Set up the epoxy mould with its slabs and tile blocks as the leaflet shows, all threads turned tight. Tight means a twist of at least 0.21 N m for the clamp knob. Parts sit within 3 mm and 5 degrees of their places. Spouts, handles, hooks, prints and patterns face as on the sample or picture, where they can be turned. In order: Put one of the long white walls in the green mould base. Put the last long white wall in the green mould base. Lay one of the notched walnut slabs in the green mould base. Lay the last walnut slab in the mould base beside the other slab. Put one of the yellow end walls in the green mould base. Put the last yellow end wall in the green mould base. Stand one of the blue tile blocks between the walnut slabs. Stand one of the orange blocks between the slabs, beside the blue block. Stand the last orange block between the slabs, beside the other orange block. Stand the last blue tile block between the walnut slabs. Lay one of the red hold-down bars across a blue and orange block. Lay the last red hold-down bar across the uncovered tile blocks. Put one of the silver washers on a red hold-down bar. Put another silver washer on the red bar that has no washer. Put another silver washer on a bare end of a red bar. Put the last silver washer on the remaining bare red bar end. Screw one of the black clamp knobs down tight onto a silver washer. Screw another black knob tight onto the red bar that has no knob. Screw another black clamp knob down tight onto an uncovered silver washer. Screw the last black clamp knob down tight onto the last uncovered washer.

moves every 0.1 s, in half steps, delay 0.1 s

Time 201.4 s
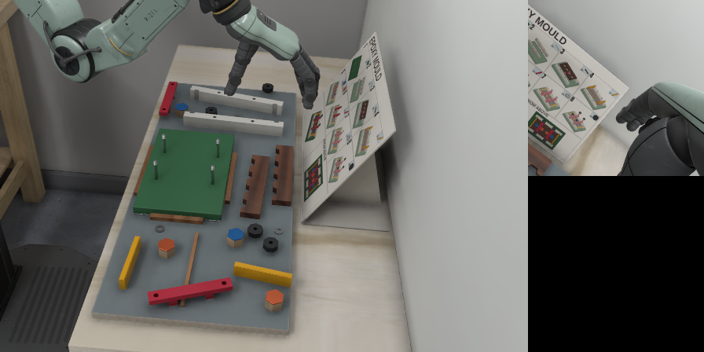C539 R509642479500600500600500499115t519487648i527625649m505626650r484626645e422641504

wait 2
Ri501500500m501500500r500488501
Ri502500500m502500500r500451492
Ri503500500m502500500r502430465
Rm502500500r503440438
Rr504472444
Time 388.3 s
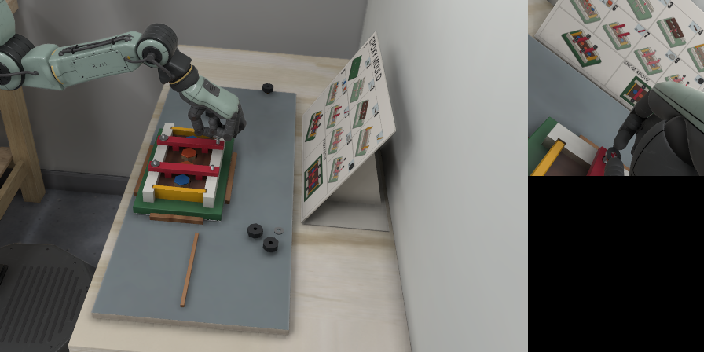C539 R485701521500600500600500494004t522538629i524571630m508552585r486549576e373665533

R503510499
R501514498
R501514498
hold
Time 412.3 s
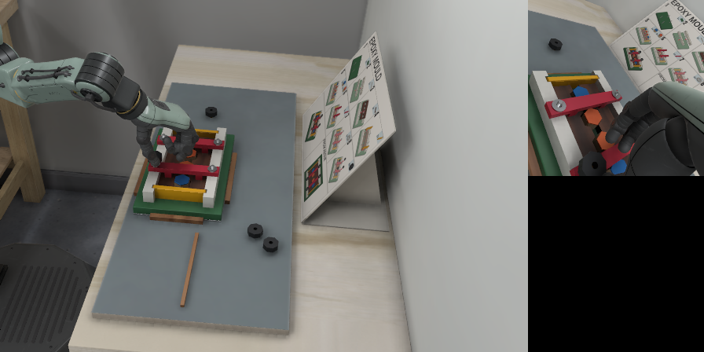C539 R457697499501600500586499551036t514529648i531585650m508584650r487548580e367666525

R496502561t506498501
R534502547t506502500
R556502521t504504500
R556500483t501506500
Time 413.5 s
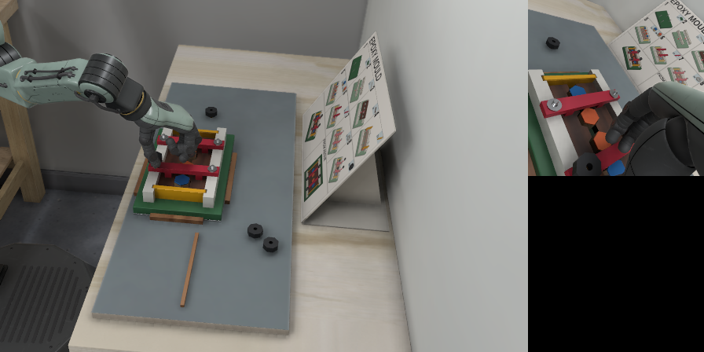C539 R460697498501600500586500551040t518526649i531585650m508584650r487548580e368666524

hold
R499498497
hold
R500500500
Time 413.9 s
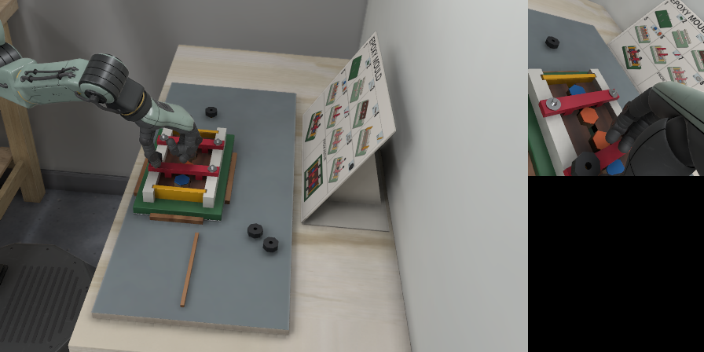C539 R460697498500600500586500551039t519527649i531585650m508584650r487548580e369666523

hold
hold
hold
R472500511
R451500527
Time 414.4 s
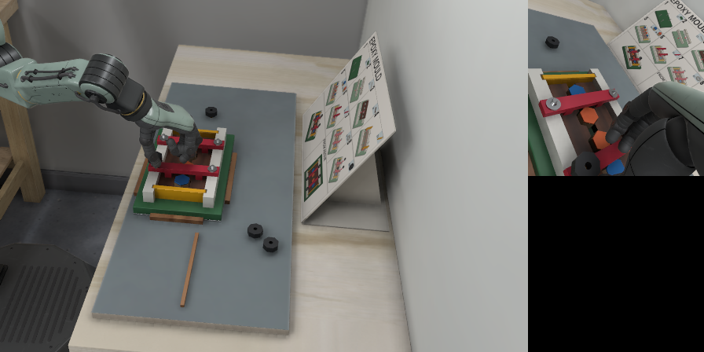C539 R460697498500600500586500551039t519527649i531585650m508584650r487548580e369666523

R465500547t502500500
R495502560t504502500
R531502548t504505500
R558502522t503506500
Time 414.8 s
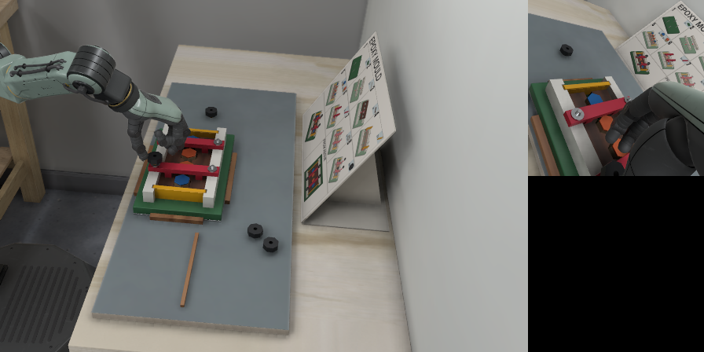C539 R454697506500600500586500551043t519523649i531585650m508584650r487548580e361667529

R558500483t500507499
R539500453
R503498441t495501500
R468500449t496498500
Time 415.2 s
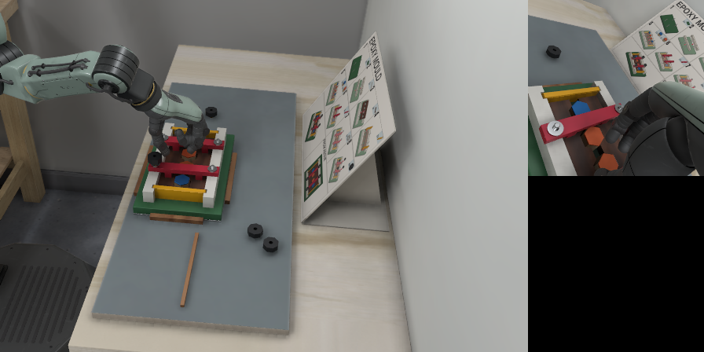C539 R465698503500600500586500551034t522532648i531585650m508584650r487548580e370665524

R447500482t498496501
R442500517t499494501
R463502546t503494501
R496504562t506497501
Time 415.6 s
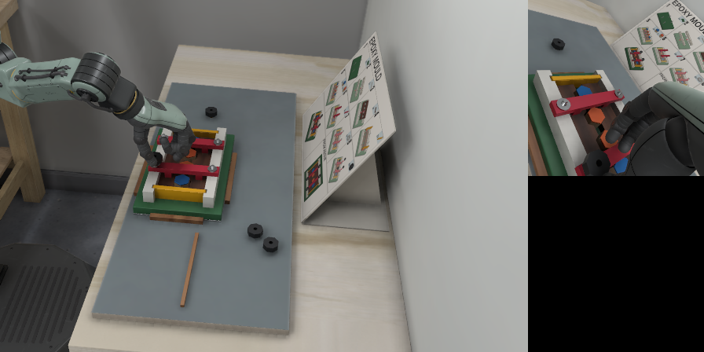C539 R455697500501600500586499551037t514529648i531585650m508584650r487548580e364667526

R533502549
R557500524t504505500
R558500483t501507499
R539500453t496507499
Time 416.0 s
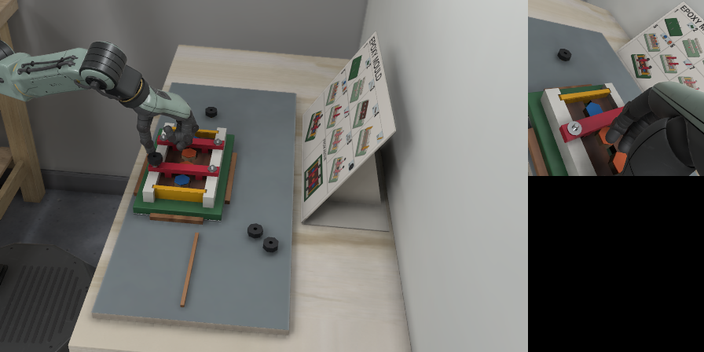C539 R459698510500600500586500551044t525522650i531585650m508584650r487548580e364667528

R504500439t491502499
R471498446t493497500i500501500m500502500
R463486469t495491501i500502500
R469476492t498491501
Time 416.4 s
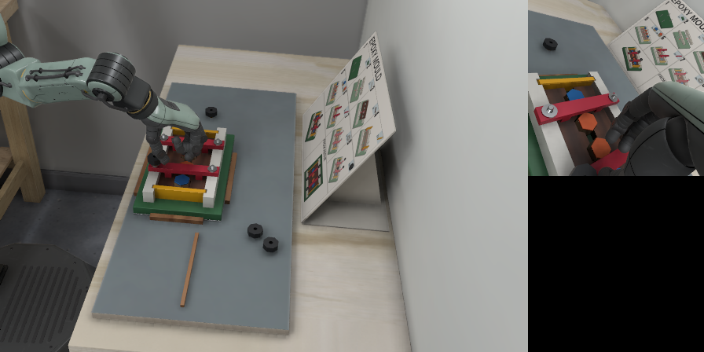C539 R462698499500600500586500551032t519534648i531585650m508585650r487548580e369666524

R467482509t500495500
R461496517t502499500
R474500512
hold
